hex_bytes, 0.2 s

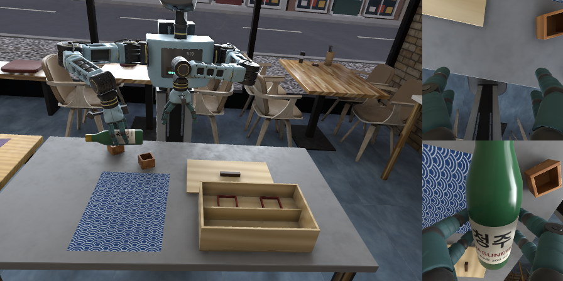R -295 571 963, 20 98 5, -24 0 97, 53, tips 19 -33 130, 19 36 131, -19 35 131, -19 -34 131. L -87 542 1093, 0 100 0, -97 0 -24, 112, tips 19 66 131, 19 -66 131, -19 -66 131, -19 66 131. Base. Camera 704, 4 50 86, 100 -8 0

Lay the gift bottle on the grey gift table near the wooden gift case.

8098047FF800800800A7F8008008008008008008008008008008008007FC80A7FE800800800000800800800800800800800800800800800800A2F64074C
